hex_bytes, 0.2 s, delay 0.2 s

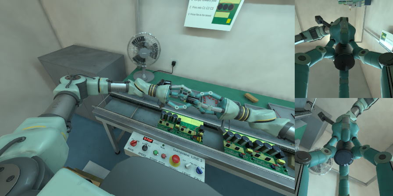R 231 341 350, -92 0 38, -2 -100 -5, 28, tips 0 -23 146, 20 12 147, -18 10 146. L 195 340 363, 94 -1 -34, 30 50 81, 37, tips 0 26 147, 23 -13 146, -23 -13 146. Base. Head 22 42. Camera 671, 2 68 73, 100 -3 0

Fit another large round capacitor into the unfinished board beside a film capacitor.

800800800800800800E7C8008008008008008008008008007F87FD761800800800A7780081E80081D7F08007E47F2800800800800800800
